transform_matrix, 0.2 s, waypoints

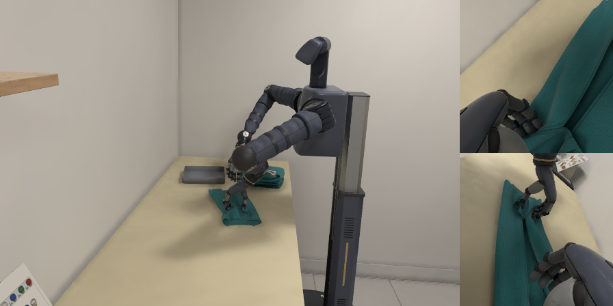R 373 -208 73, 5 11 -99, 23 97 12, 34, tips 15 23 124, 21 71 125, 4 71 125, -13 71 121, -28 73 109. L 369 61 24, -5 0 -100, -99 10 5, 34, tips 15 -22 124, 21 -71 125, 4 -71 125, -12 -72 122, -27 -74 109. Base. Camera 310 1872 726, 5 -97 -24, -100 -6 3
right matrix: -0.972 0.231 0.049 0.373 0.235 0.966 0.108 -0.208 -0.023 0.116 -0.993 0.073; gripper: 0.034; thumb: 0.015 0.023 0.124; index: 0.021 0.071 0.125; middle: 0.004 0.071 0.125; ring: -0.013 0.071 0.121; little: -0.028 0.073 0.109
left matrix: -0.101 -0.994 -0.051 0.369 -0.995 0.101 0.001 0.061 0.004 0.051 -0.999 0.024; gripper: 0.034; thumb: 0.015 -0.022 0.124; index: 0.021 -0.071 0.125; middle: 0.004 -0.071 0.125; ring: -0.012 -0.072 0.122; little: -0.027 -0.074 0.109
base: 0.000 0.000 0.000

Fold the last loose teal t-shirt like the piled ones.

right matrix: -0.985 0.169 0.028 0.369 0.171 0.983 0.066 -0.207 -0.017 0.069 -0.997 0.066; gripper: 0.033; thumb: 0.015 0.022 0.124; index: 0.021 0.072 0.125; ring: -0.013 0.071 0.122
left matrix: -0.110 -0.993 -0.047 0.361 -0.994 0.110 0.003 0.061 0.002 0.047 -0.999 0.027; index: 0.021 -0.071 0.126; ring: -0.013 -0.072 0.121
